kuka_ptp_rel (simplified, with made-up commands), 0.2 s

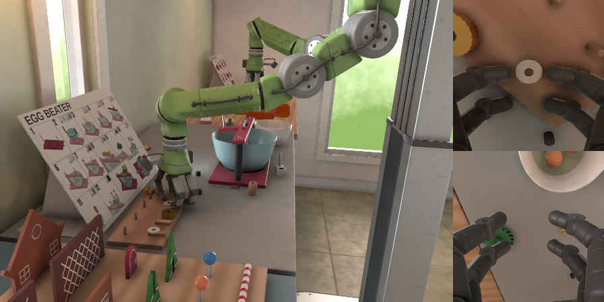R joints 37 -25 78 54 129 136 10, 392 -432 1007, 0 0 -100, 15 99 0, 43, tips 19 -30 146, 18 29 147, -18 30 147, -18 -30 147. L joints 9 3 41 37 151 97 -83, 524 269 829, 0 0 -100, 72 -70 0, 32, tips 18 24 130, 18 -24 130, -18 -24 131, -18 24 130. Torso joints 842. Base. Camera 265 1153 1269, 14 -94 -31, -99 -15 3

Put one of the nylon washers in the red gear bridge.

R: PTP_REL {A1 -0.03, A2 0.10, A3 -0.05, A4 -0.08, A5 -0.01, A6 -0.01, A7 0.03}
R: GRIP(43.7)
L: PTP_REL {A1 -0.02, A2 0.11, A3 -0.07, A4 -0.07, A5 0.00, A6 -0.02, A7 0.03}
L: GRIP(29.7)
L: SET_thumb({thumb_x 0.0, thumb_y -3.1, thumb_z -0.6})
L: SET_index({index_x 0.0, index_y 1.7, index_z -0.2})
L: SET_middle({middle_x 0.0, middle_y 1.9, middle_z -0.4})
L: SET_ring({ring_x 0.0, ring_y -1.6, ring_z -0.6})
